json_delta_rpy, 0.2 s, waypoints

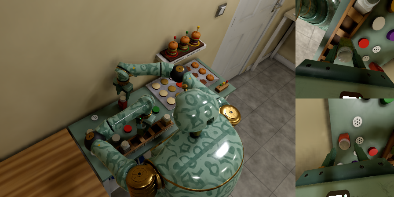R 586 -33 116, 0 0 -100, -97 -25 0, 56. L 354 -3 105, 0 1 -100, 93 36 0, 45. Base. Camera -96 442 1144, 44 -44 -78, -62 -78 9

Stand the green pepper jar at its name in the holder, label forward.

{"right": {"position": {"x": 0.1, "y": -0.1, "z": 0.0}}, "left": {"position": {"x": -19.2, "y": -17.1, "z": 0.5}, "rotation": {"roll": 0.0, "pitch": 0.0, "yaw": -18.0}, "grip": 0.35}, "base": {"forward": 0.1, "left": 0.1, "turn_left": 0.0}}
